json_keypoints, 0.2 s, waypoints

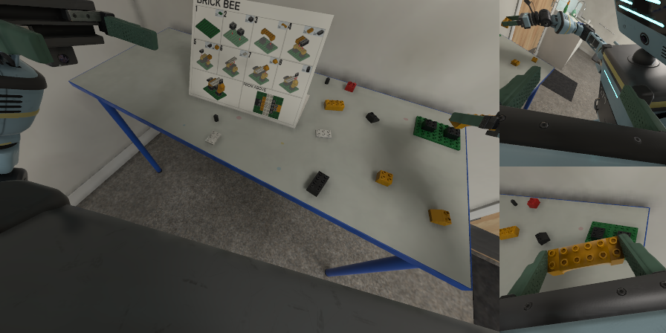R 667 -422 147, 82 15 -55, 18 -98 0, 94. L 377 223 361, -16 -98 -7, -94 13 33, 110. Base. Camera 209 18 455, 52 14 -84, 26 -97 0
{"right": {"points": [568.7, -439.7, 213.5, 656.5, -365.4, 147.0, 677.4, -477.7, 147.2]}, "left": {"points": [395.8, 341.1, 369.0, 315.7, 231.4, 382.1, 437.3, 214.5, 339.3]}, "base": [0.0, 0.0, 0.000]}

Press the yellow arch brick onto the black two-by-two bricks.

{"right": {"points": [593.3, -434.2, 195.5, 692.7, -381.3, 129.0, 693.7, -485.5, 129.2]}, "left": {"points": [396.0, 341.2, 368.9, 315.8, 231.5, 382.1, 437.4, 214.6, 339.3]}}
